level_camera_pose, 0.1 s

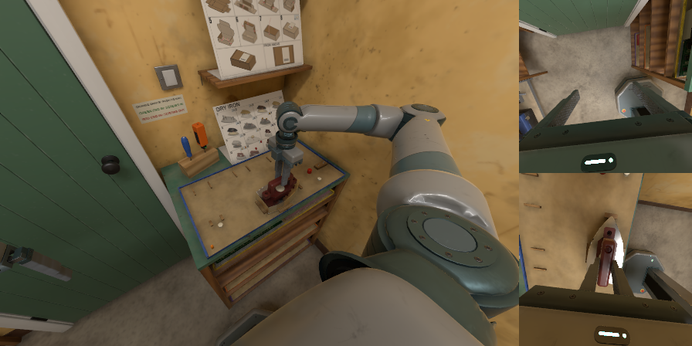R 85 492 464, 0 100 -1, 55 -1 -84, 27. L -533 477 89, 0 100 0, 83 0 56, 128. Base. Head -34 44. Camera 620, 0 70 71, 100 0 0
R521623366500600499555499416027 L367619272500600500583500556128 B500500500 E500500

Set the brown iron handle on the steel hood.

R521624366500600500555500416018
